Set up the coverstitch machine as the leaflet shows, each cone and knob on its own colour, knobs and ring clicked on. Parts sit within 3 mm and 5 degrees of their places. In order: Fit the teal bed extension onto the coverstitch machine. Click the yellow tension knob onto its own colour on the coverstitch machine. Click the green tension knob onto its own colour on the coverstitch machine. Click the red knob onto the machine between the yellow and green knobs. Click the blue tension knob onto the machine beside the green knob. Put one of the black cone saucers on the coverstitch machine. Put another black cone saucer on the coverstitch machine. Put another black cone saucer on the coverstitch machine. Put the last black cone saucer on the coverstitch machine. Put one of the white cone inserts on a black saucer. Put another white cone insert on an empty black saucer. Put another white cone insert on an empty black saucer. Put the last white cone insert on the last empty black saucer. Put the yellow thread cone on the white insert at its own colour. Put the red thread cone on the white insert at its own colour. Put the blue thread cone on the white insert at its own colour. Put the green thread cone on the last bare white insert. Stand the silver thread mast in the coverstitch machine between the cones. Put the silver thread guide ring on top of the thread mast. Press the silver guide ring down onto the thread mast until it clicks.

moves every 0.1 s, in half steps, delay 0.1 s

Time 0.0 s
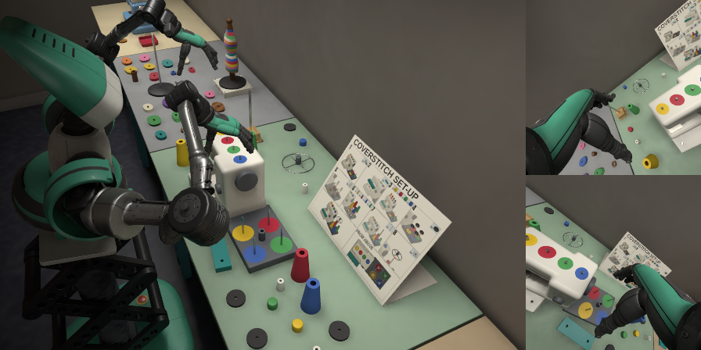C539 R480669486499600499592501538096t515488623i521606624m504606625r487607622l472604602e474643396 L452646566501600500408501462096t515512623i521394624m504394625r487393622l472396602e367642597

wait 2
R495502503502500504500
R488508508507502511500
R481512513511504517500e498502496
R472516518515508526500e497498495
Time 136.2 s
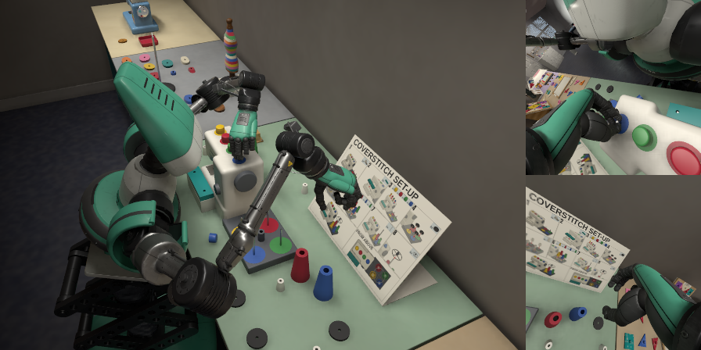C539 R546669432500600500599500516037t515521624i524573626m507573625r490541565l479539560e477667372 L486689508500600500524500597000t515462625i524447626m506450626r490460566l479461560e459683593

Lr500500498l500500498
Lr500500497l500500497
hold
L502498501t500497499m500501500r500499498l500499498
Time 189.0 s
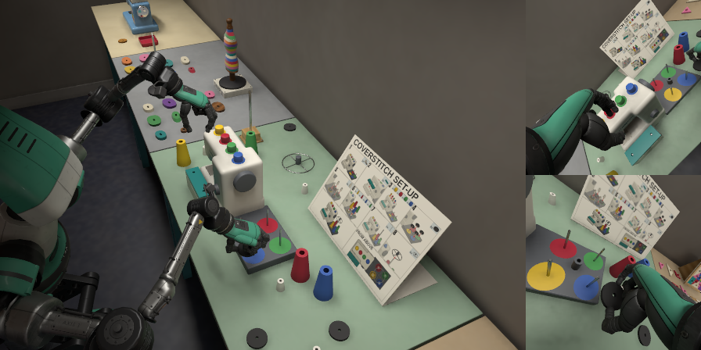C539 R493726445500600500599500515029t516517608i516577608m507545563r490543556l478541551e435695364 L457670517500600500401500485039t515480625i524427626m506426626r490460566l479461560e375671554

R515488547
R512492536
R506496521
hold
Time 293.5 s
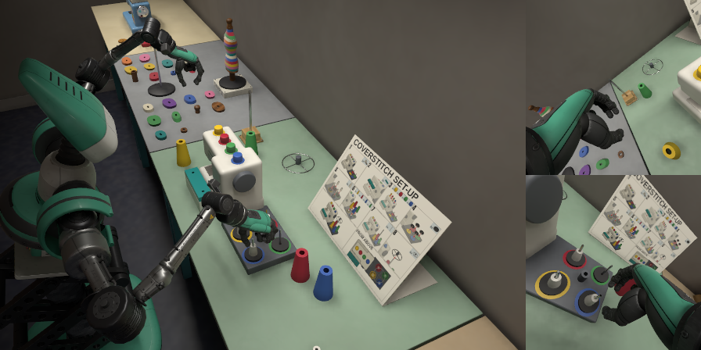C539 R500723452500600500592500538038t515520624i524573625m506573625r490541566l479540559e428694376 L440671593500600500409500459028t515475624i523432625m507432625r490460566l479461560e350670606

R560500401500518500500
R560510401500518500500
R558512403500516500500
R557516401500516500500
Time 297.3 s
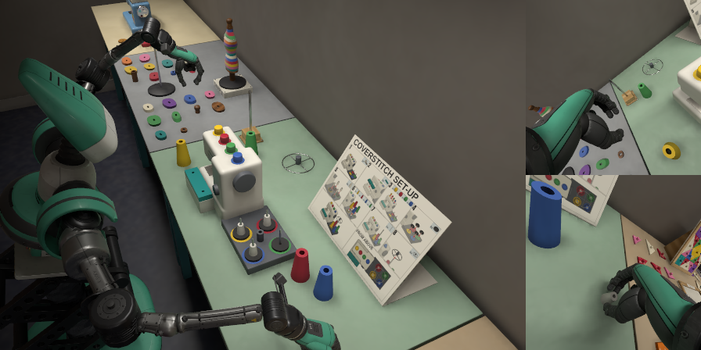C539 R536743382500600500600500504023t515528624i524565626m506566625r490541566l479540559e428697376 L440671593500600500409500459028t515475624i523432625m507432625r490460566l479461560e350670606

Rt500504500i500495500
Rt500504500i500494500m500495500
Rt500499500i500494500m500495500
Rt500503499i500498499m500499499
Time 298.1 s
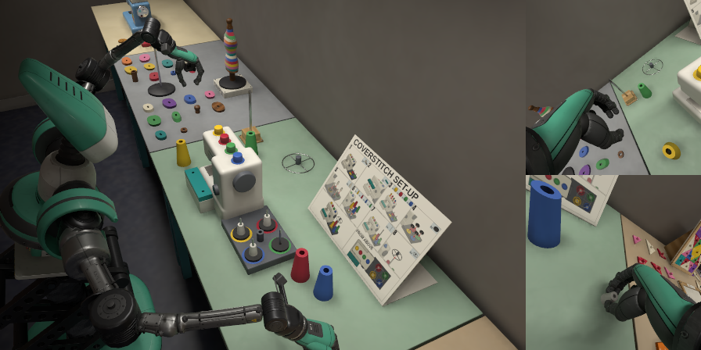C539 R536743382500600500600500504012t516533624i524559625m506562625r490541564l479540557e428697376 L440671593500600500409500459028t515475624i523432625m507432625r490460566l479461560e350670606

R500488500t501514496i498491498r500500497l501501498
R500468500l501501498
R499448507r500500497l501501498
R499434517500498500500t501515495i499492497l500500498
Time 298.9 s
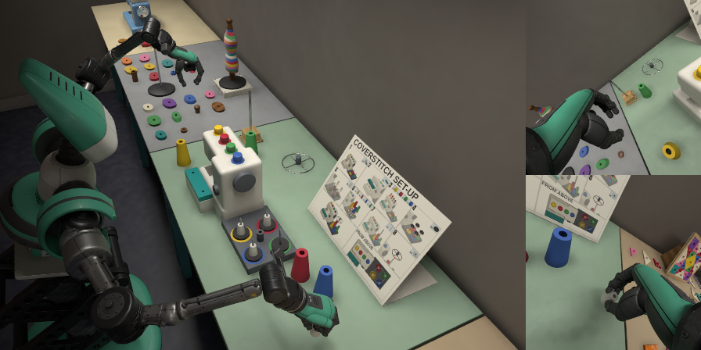C539 R535726391500600500600500508012t515533624i524558625m506561625r490541558l479541553e429696377 L440671593500600500409500459028t515475624i523432625m507432625r490460566l479461560e350670606

R480456598500488500500
R476464600500486500500t502515495r500501499
R470468600502486501500
R468470601502486501500
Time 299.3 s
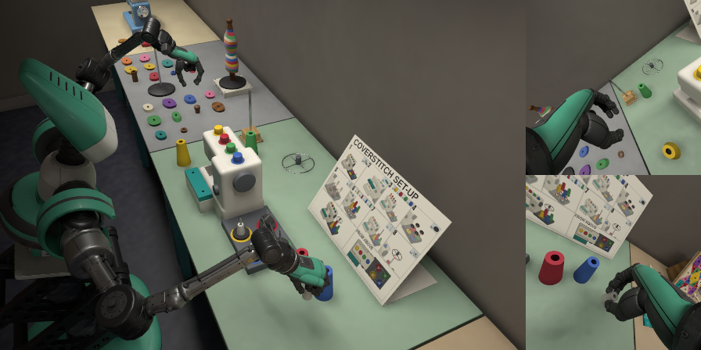C539 R531718411501600500599500517012t515533624i524558625m506561625r490542556l478541551e431696378 L440671593500600500409500459028t515475624i523432625m507432625r490460566l479461560e350670606

R465474601500486500500e515494510
R465478601500486500500
R465484604502484501500
R469492605502484501500
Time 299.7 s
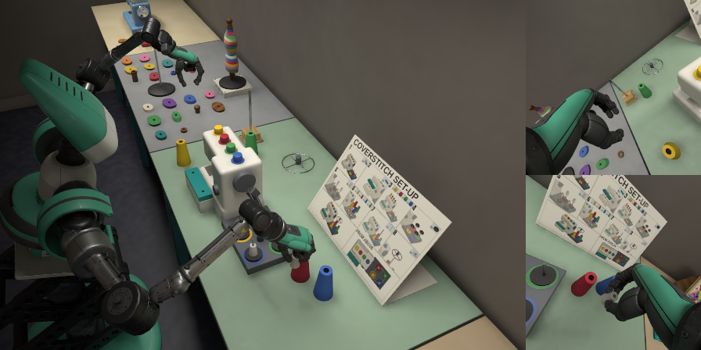C539 R524713432500600500596500526012t515533624i524558625m506561625r490542556l478541551e434695380 L440671593500600500409500459028t515475624i523432625m507432625r490460566l479461560e350670606

R473500603500486500500
R479506600500486500500
R484508591502488501500
R488508576502490501500
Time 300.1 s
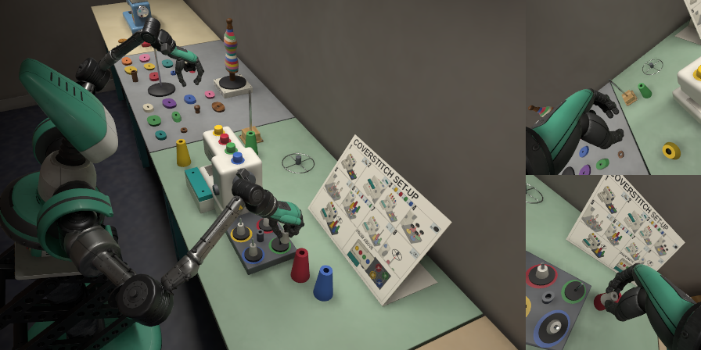C539 R519713453500600500593500536012t515533624i524558625m506561625r490542556l478541551e440697386 L440671593500600500409500459028t515475624i523432625m507432625r490460566l479461560e350670606

R490506562500492500500
R490506549500492500500
R493504533
hold
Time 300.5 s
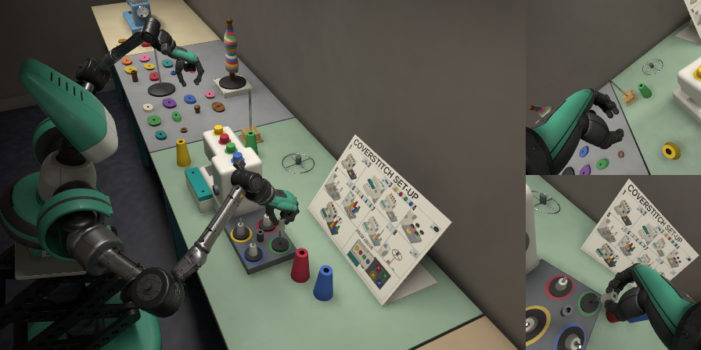C539 R517715465500600500591500541012t515533624i524558625m506561625r490542556l478541551e446698392 L440671593500600500409500459028t515475624i523432625m507432625r490460566l479461560e350670606

hold
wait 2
R500498500
R500502500
R499506502
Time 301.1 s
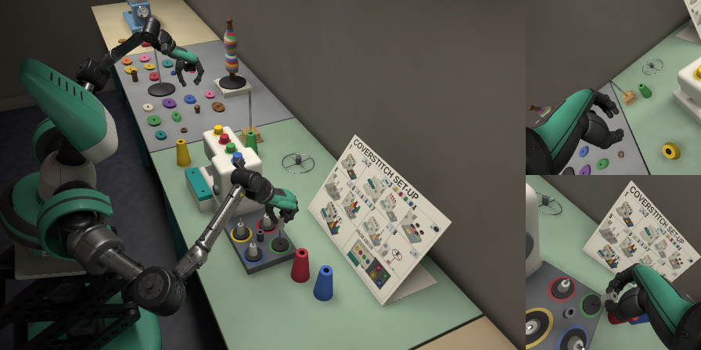C539 R516715466500600500591500541012t515533624i524558625m506561625r490542556l478541551e446699393 L440671593500600500409500459028t515475624i523432625m507432625r490460566l479461560e350670606

R499512502
R500512500
R500512500
R500512500
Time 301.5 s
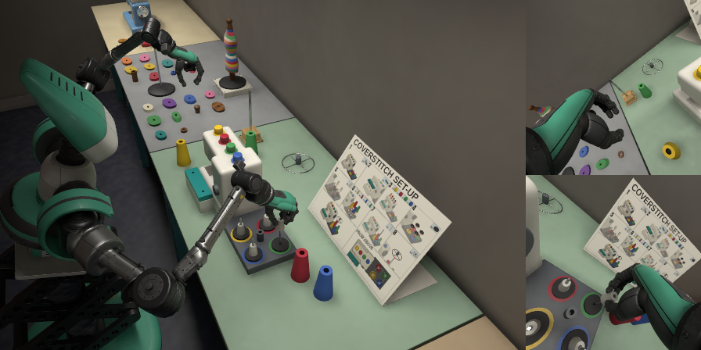C539 R516717466500600500591500541012t515533624i524558625m506561625r490542556l478541551e446699393 L440671593500600500409500459028t515475624i523432625m507432625r490460566l479461560e350670606

R500514500t503515495m499491496r500501500
R500512500
R500510500
hold
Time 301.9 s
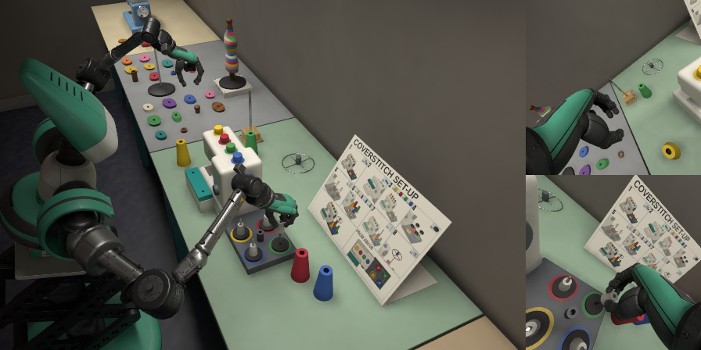C539 R517720466500600500591500541012t516533624i524558625m505561625r490543556l478541551e446700392 L440671593500600500409500459028t515475624i523432625m507432625r490460566l479461560e350670606

hold
R498498499
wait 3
R500512500
R500526500
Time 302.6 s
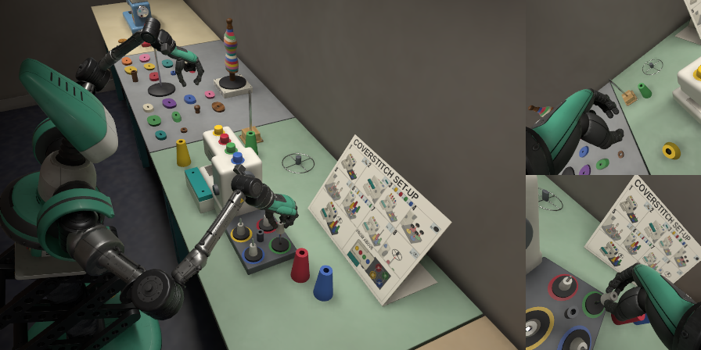C539 R516720466500600500591500541012t516533624i524558625m505560625r490543556l478541551e445700392 L440671593500600500409500459028t515475624i523432625m507432625r490460566l479461560e350670606

R500540500t500515495m501493497
R500544500
R500544500
R500538500e492500491
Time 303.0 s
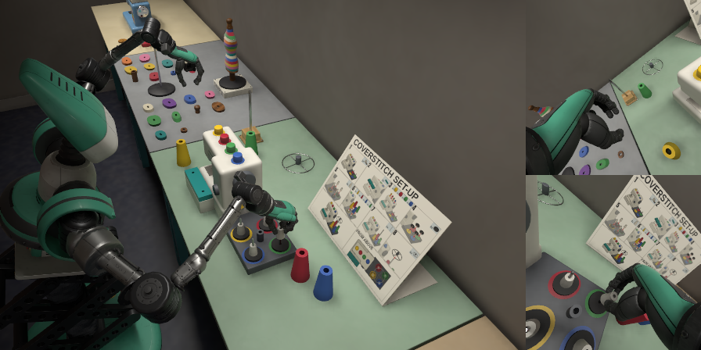C539 R517727466500600500591500541012t516532624i524558625m506561625r490543556l478541551e444702391 L440671593500600500409500459028t515475624i523432625m507432625r490460566l479461560e350670606

R500528500
R498518499
hold
R500504500
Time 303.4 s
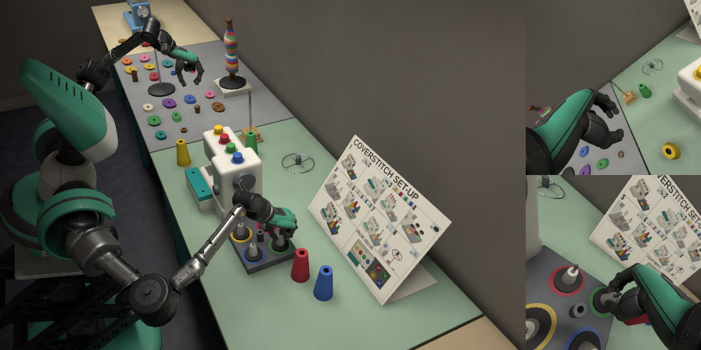C539 R517733466500600500591500541012t515532624i524558625m507561625r490543556l478541551e443702389 L440671593500600500409500459028t515475624i523432625m507432625r490460566l479461560e350670606

hold
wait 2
Rt501508498i499497499m500496498
Rt500501500i500499500m500499500
Rt500499500i500501500m500501500
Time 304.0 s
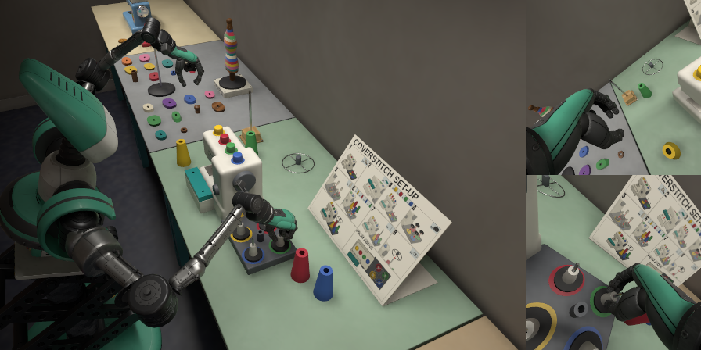C539 R517734466500600500591500541013t515532624i524558625m507561625r490543556l478541551e443702389 L440671593500600500409500459028t515475624i523432625m507432625r490460566l479461560e350670606

R500498500t500499500i500502500m500502500
Rt500498500i500502500m500502500
Rt500498500i500503500m500503500
Rt500491500i500510500m500508500r500498503l500499501
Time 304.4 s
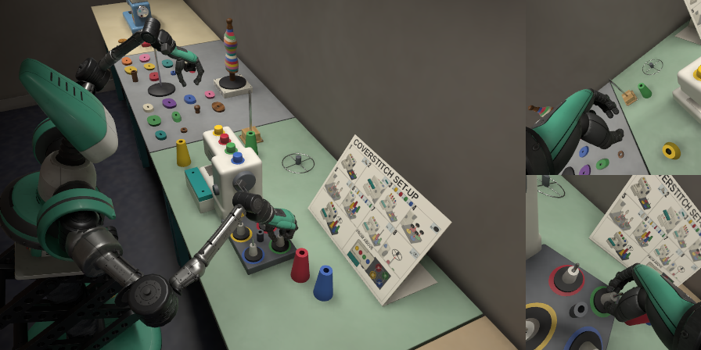C539 R517734466500600500591500541017t515530624i524561625m507563625r490543556l478541551e443702389 L440671593500600500409500459028t515475624i523432625m507432625r490460566l479461560e350670606

Rt500487500i500516500m500513500r500497504l501498505
Rt500487500i500516500m500513500r500498507l500499504
Rl500499503
Rr500500504l500500502
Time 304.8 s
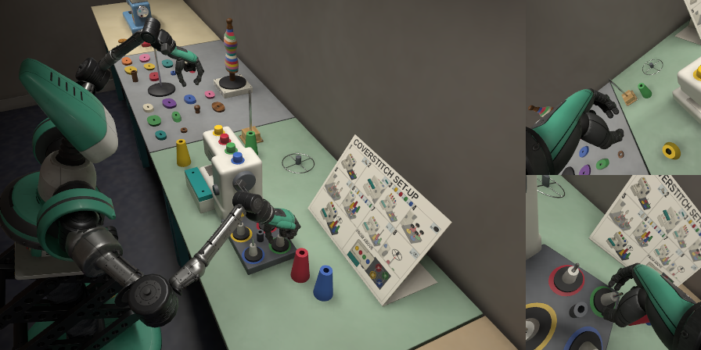C539 R517734466500600500591500541042t515518624i524575625m507575625r490540561l479540555e443702389 L440671593500600500409500459028t515475624i523432625m507432625r490460566l479461560e350670606

hold
Rm500501500r500500502l500500502
Rr500500502
Rl500500502
hold
R500498500l501500501
R500496500
R496486505
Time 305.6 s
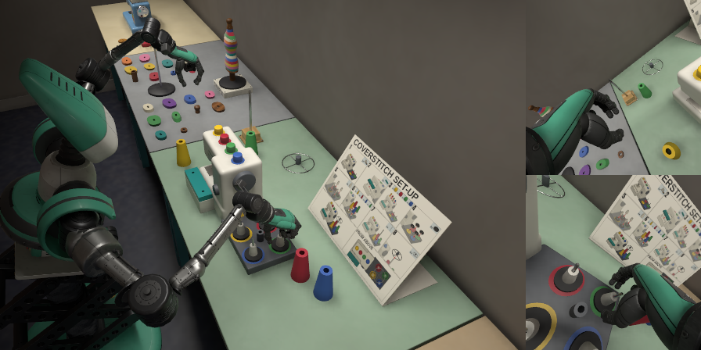C539 R517734466500600500591500541050t515514624i524579625m507579625r490540566l478540559e443702389 L440671593500600500409500459028t515475624i523432625m507432625r490460566l479461560e350670606

R490470512
R483452520500498500500l500499501
R478438526
R474424531500498500500
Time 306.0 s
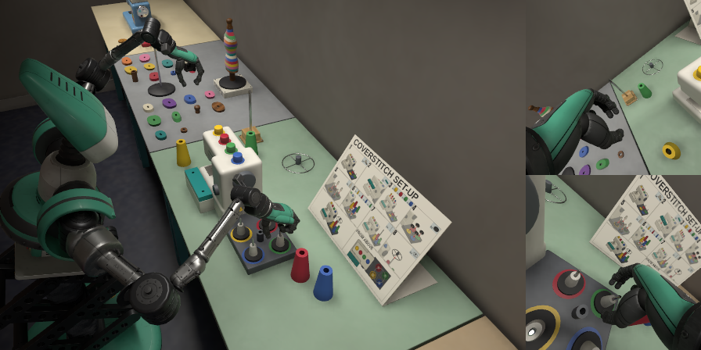C539 R515729468500600500591500542050t515514624i524579625m507579625r490540566l479539559e444701391 L440671593500600500409500459028t515475624i523432625m507432625r490460566l479461560e350670606

R469412540500498500500
R465404544
R463404547500498500500
R460406550
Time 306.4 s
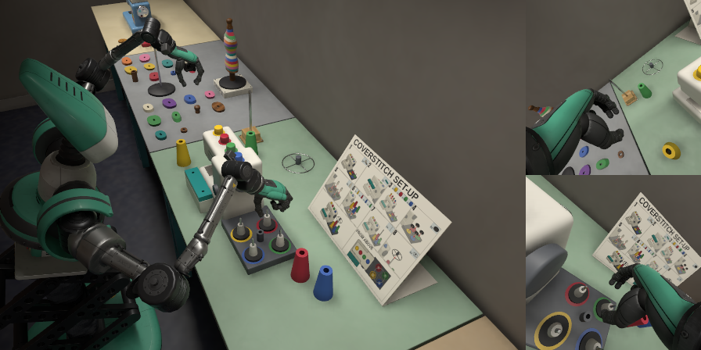C539 R509712475500600500590500543050t515514624i524579625m507579625r490540566l479539560e449698397 L440671593500600500409500459028t515475624i523432625m507432625r490460566l479461560e350670606

R458410556500498500500e529462556
R454414561500498500500e526456559
R452420564e524456565
R446430570500496500500e522460571
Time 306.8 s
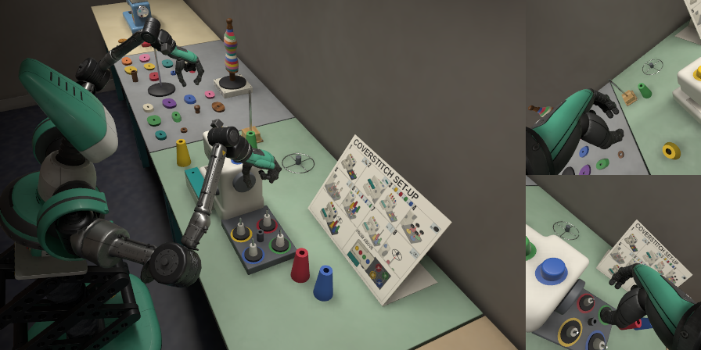C539 R501693486500600500590500544050t515514624i524579625m507579625r490540566l479539560e455691408 L440671593500600500409500459028t515475624i523432625m507432625r490460566l479461560e350670606

R444438576500494500500e516460568
R439450579500492500500
R432462581500492500500e506456565
R428474583500492500500e499452557
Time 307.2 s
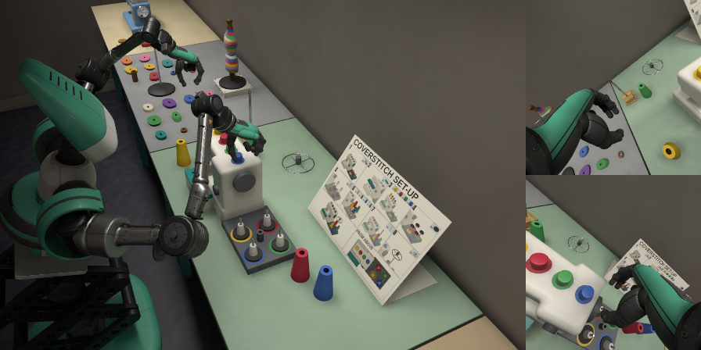C539 R490681501500600500588500547050t515514624i524579625m507579625r490540566l479539560e458683422 L440671593500600500409500459028t515475624i523432625m507432625r490460566l479461560e350670606

R425482583500492500500e496456554
R423488582502490501500e493458552
R422494581502490501500e492464556
R422496581500490500500e490472562
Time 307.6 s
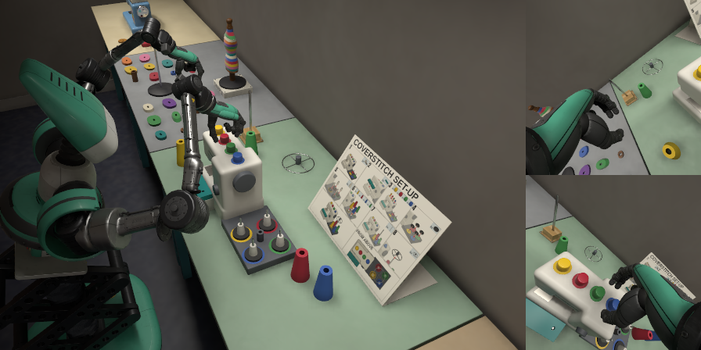C539 R475677518500600500585500552050t515514624i524579625m507579625r490540566l479539560e458674433 L440671593500600500409500459028t515475624i523432625m507432625r490460566l479461560e350670606

R420504582500490500500e489478566
R423512582500490500500e488486573
R428518583502490501500e486492569
R430528583502490501500e483492567
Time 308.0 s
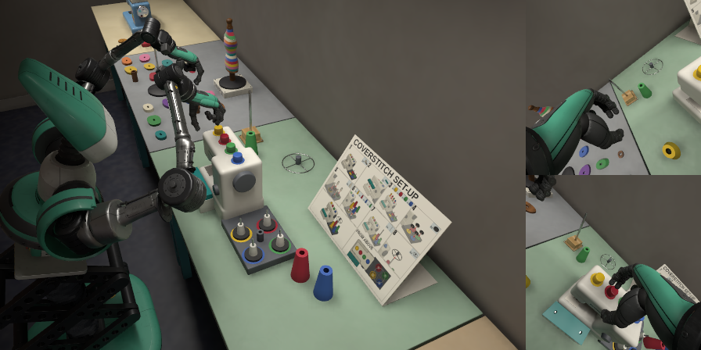C539 R460677533500600499582500557050t515514624i524579625m507579625r490540566l479539560e455669447 L440671593500600500409500459028t515475624i523432625m507432625r490460566l479461560e350670606

R435540581503492500500e478484560
R441552579501494498500e479492556
R445562574e481506560
R448570571502498501500e484518560
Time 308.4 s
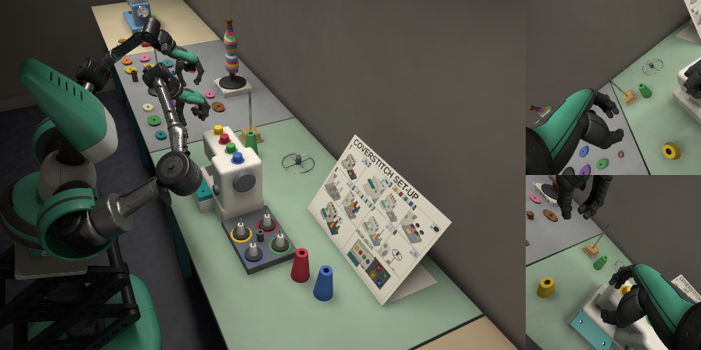C539 R445685551500600500578500563050t515514624i524579625m507579625r490540566l479539560e451666459 L440671593500600500409500459028t515475624i523432625m507432625r490460566l479461560e350670606

R451574568e482520558
R453576565e478520557
R454576561e474504549
R459568555e465480538
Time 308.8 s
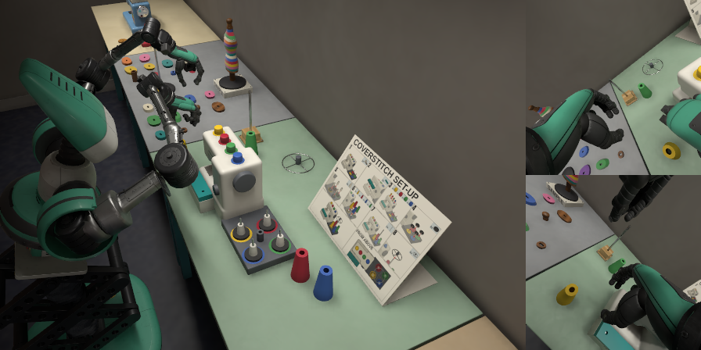C539 R435700565500600500578501563050t515514624i524579625m507579625r490540566l479539560e447670472 L440671593500600500409500459028t515475624i523432625m507432625r490460566l479461560e350670606

R465560544e472490534
R475548536500498500500e480506530
R480536527e485512527
R486524517
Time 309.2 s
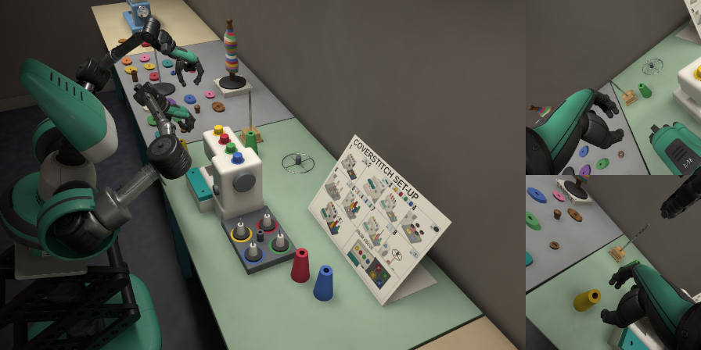C539 R428713575500600500577500563050t515514624i524579625m507579625r490540566l479539560e441669480 L440671593500600500409500459028t515475624i523432625m507432625r490460566l479461560e350670606

R494510508
hold
hold
hold
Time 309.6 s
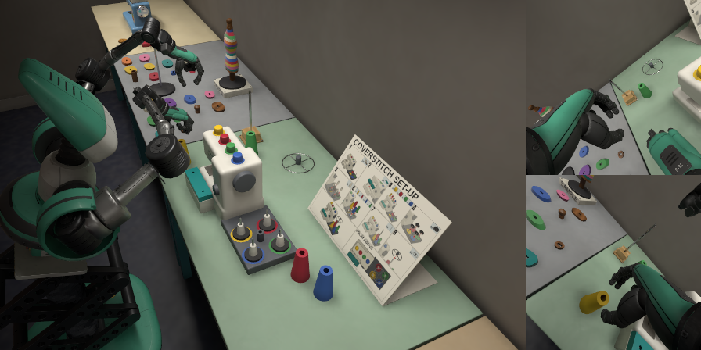C539 R426716578500600500577500564050t515514624i524579625m507579625r490540566l479539560e440670482 L440671593500600500409500459028t515475624i523432625m507432625r490460566l479461560e350670606

hold
R500518503
R502538507
R502550507
R503546503
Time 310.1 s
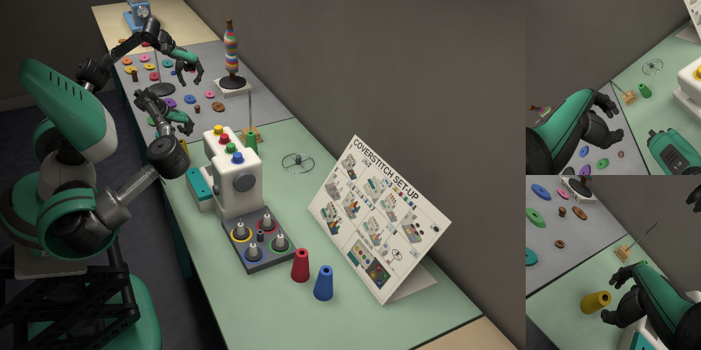C539 R426720578500600500577500564050t515514624i524579625m507579625r490540566l479539560e440672483 L440671593500600500409500459028t515475624i523432625m507432625r490460566l479461560e350670606

R500540500
R500530500
R500516500
hold
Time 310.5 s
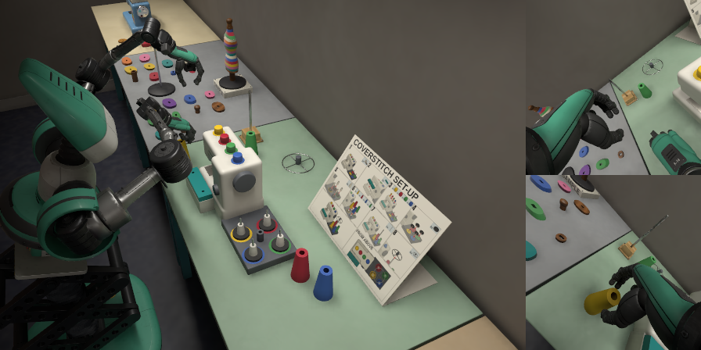C539 R427727579500600500577500564050t515514624i524579625m507579625r490540566l479539560e441676483 L440671593500600500409500459028t515475624i523432625m507432625r490460566l479461560e350670606

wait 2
Rt500505500i500495500m500495500
hold
Rt500505500i500495500m500495500
R498500499t500504500i500495500m500495500
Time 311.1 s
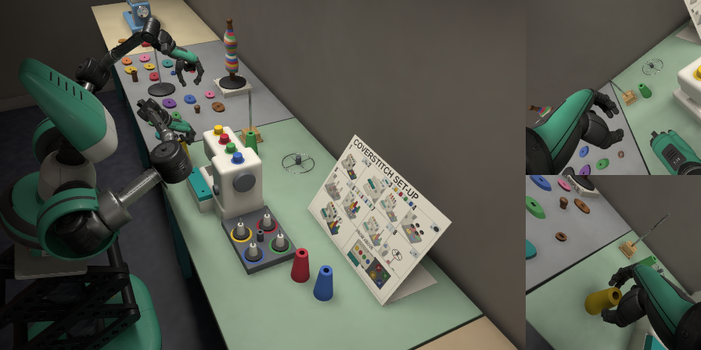C539 R427729579500600500577500564046t515516624i524577625m507577625r490540566l479539560e441676483 L440671593500600500409500459028t515475624i523432625m507432625r490460566l479461560e350670606

Rt500504500i500495500m500495500
Rt500504500i500495500m500495500
Rt500504500i500495500m500495500
Rt500499500i500495500m499500500
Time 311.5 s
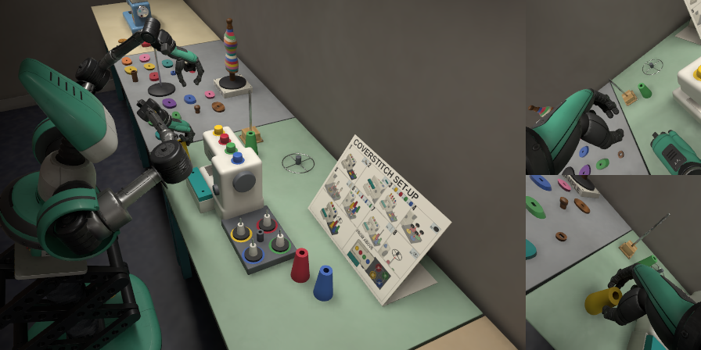C539 R427729579500600500577500564035t515521624i524571625m507571625r490540566l479539560e441676483 L440671593500600500409500459028t515475624i523432625m507432625r490460566l479461560e350670606

Rt500504499i499499499m500499499
Rt501511498i499497499m500496499r500500498l500501498
Rt501518496i499495498m500493498r500500497l501500497
Rt501513497i499495499m500494498
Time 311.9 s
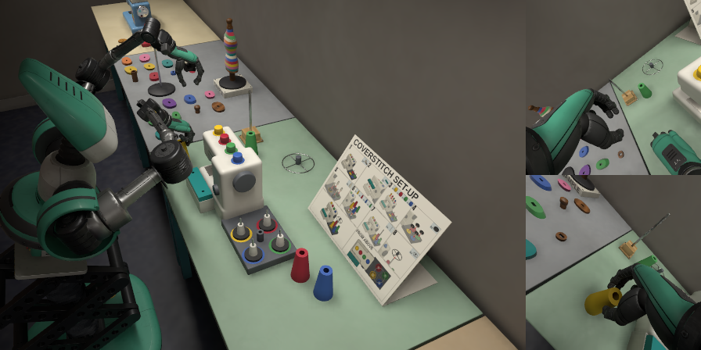C539 R427729579500600500577500564032t515522624i524569625m506570625r490540566l479539560e441676483 L440671593500600500409500459028t515475624i523432625m507432625r490460566l479461560e350670606

Ri499494499m499493498r500500497l501501497
Rr500500497l501500497
Ri499493499
Rt501513497r500500497l500500498
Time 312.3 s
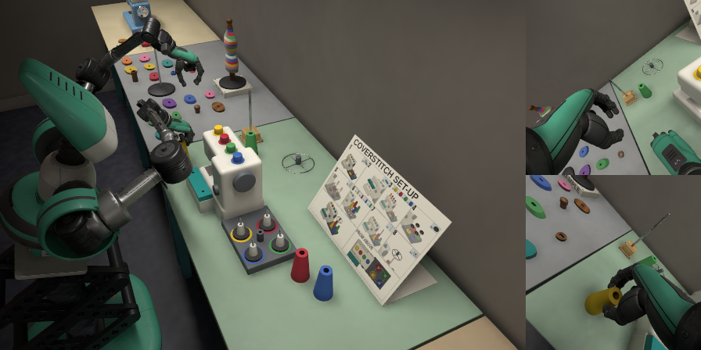C539 R427729579500600500577500564031t515523624i524569625m506570625r490540562l479540556e441676483 L440671593500600500409500459028t515475624i523432625m507432625r490460566l479461560e350670606

Rl500500498
R500496500t501514497r499500497l500500498 L497500503
R500478500r499501497l500501498e496486499 L486498514
R501454498t500515497m500493498e493472496 L471498528
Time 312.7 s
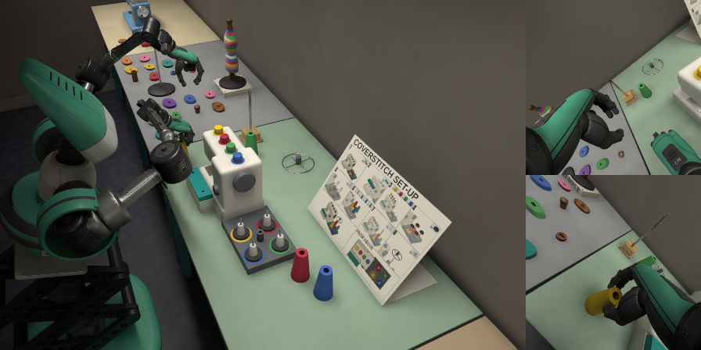C539 R427729579500600500577500564031t515523624i523568626m506569625r490540559l479539553e441676483 L440671593500600500409500459028t515475624i523432625m507432625r490460566l479461560e350670606

R504432495 L458496541
R508420494t500516497i499492498m500492498r500501499l500501499 L450498550
R516406487t501517496m500491497r500502499 L447498557
R524398481l500501499e495452475 L444500560
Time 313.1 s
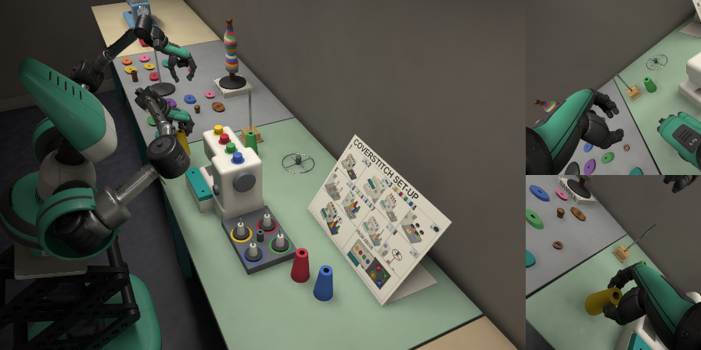C539 R428715578500600500577500564030t515523624i523568626m506570625r490541557l478541551e440671482 L432671602501600500409501459028t515475624i523432625m507432625r490460566l479461560e344673608

R529394475500502500500e490440468 L446498554
R531394469e485432462 L453498547
R534396463e487438460 L462498536
R538398458500502500500 L471498528
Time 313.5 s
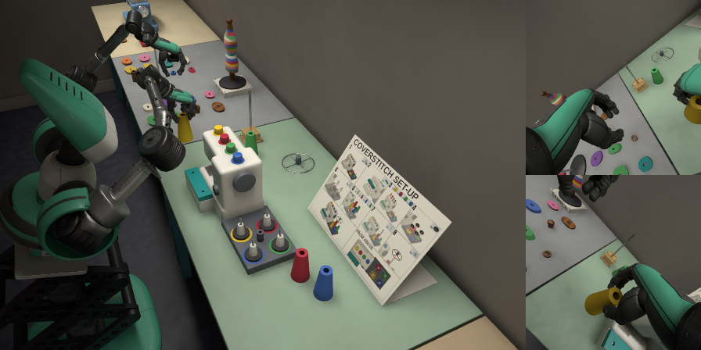C539 R434694573500600500578500563030t515523624i523568625m506569625r490543556l478542551e438660476 L422671613501600500409500459028t515475624i523432625m507432625r490460566l479461560e336678609

R537402450500504500500 L484498516
R536408442500504500500
R532416431500506500500
R531428419500508500500
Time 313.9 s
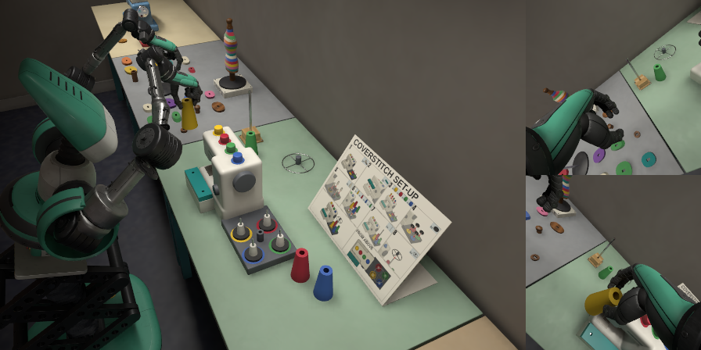C539 R442674562500600500579500561030t515523624i523568625m506569625r490543556l478542551e438652467 L419671616500600500409500459028t515475624i523432625m507432625r490460566l479461560e333679609

R535444409498508499500
R541458404498508499500
R548470402500508500500
R551478399500508500500e521504416
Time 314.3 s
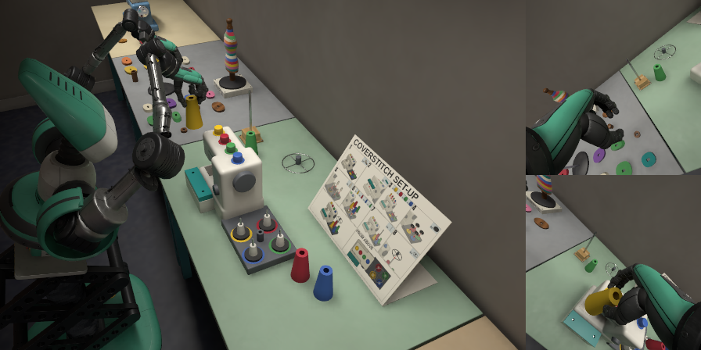C539 R449664544500600500582500557030t515523624i523568625m506569625r490543556l478542551e442649454 L419670616500600500409500459028t515475624i523432625m507432625r490460566l479461560e333679609

R552486398499508502500e518508413
R551488399499508502500e514514415
R551492399499506502500e513520419
R552496398498506499500e509524418
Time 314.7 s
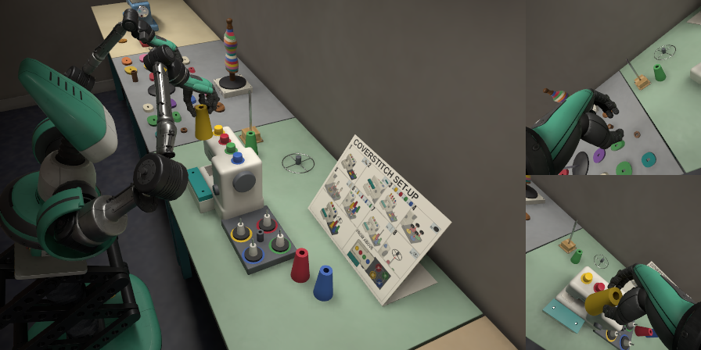C539 R460661523500600501585500552030t515523624i523568625m506569625r490543556l478542551e446651437 L419670616500600500409500459028t515475624i523432625m507432625r490460566l479461560e333679609

R552498398498506499500e504526420
R552502398498506499500e500528422
R552508400499506502500e498532425
R551516402499508502500e495536425
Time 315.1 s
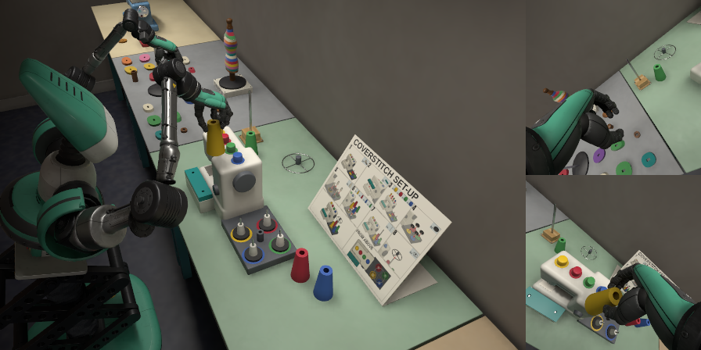C539 R471661503500600500587500549030t515523624i523568625m506569625r490543556l478542551e448657420 L419670616500600500409500459028t515475624i523432625m507432625r490460566l479461560e333679609

R550532406500508500500e494544427
R547546414498506499500e490548429
R540570431498504499500e489554433
R533588449500504500500e488554443
